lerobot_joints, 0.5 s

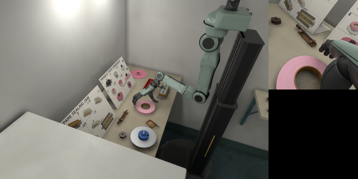R joints 18 -11 112 36 -83 -37, 440 34 43, -13 26 -96, 90 43 0, 115, tips 19 -40 128, 27 151 129, 5 153 129, -16 153 126. Torso joints 783. Camera 220 1140 1052, 22 -76 -61, -95 -30 3
{"j1.pos": 18.4, "j2.pos": -10.9, "j3.pos": 111.7, "j4.pos": 35.9, "j5.pos": -83.0, "j6.pos": -36.7, "grip.pos": 100, "thumb_x.pos": 19.3, "thumb_y.pos": -39.9, "thumb_z.pos": 128.3, "index_x.pos": 27.0, "index_y.pos": 151.4, "index_z.pos": 128.9, "middle_x.pos": 5.0, "middle_y.pos": 152.6, "middle_z.pos": 129.5, "ring_x.pos": -16.1, "ring_y.pos": 152.8, "ring_z.pos": 125.7, "t1.pos": 782.9}

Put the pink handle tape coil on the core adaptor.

{"j1.pos": 16.9, "j2.pos": -12.1, "j3.pos": 108.3, "j4.pos": 36.1, "j5.pos": -78.1, "j6.pos": -38.3, "grip.pos": 100, "thumb_x.pos": 19.4, "thumb_y.pos": -39.8, "thumb_z.pos": 128.6, "index_x.pos": 26.9, "index_y.pos": 151.4, "index_z.pos": 129.0, "middle_x.pos": 5.0, "middle_y.pos": 152.2, "middle_z.pos": 130.0, "ring_x.pos": -16.0, "ring_y.pos": 152.8, "ring_z.pos": 125.8, "t1.pos": 782.9}
